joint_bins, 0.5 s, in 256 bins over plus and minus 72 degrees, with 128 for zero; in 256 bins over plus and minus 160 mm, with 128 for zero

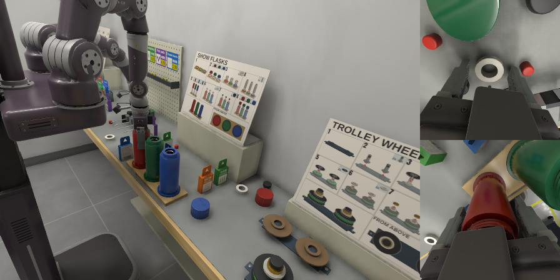R joints -27 21 57 102 59 -1 -4, 290 -73 131, 1 -1 -100, -47 -88 0, 84. L joints 29 83 18 40 0 39 -60, 502 433 19, 0 0 -100, -52 -85 0, 68. Torso joints 855. Base. Camera -95 -855 598, 63 63 -46, 74 -66 10

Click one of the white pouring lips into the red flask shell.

129 126 131 127 75 128 80 227 128 128 128 128 128 128 128 184 128 128 128 128
